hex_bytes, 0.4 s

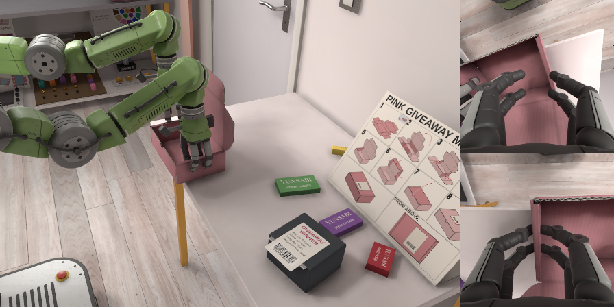R -76 647 861, 5 100 -6, -44 8 89, 3, tips 18 -9 144, 18 10 142, -18 10 142, -18 -8 144. L -154 590 1035, 7 100 -7, -11 7 99, 39, tips 18 27 147, 18 -28 147, -18 -28 146, -18 27 147. Base. Camera 1434, 1 58 82, 100 -2 0

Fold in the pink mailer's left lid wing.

7FA7FD7E08977F6802FFF80080080080080080080080080080080080092CB296DF949737E02C258007DC7F38008267F78008247F78007CD7F3800800800
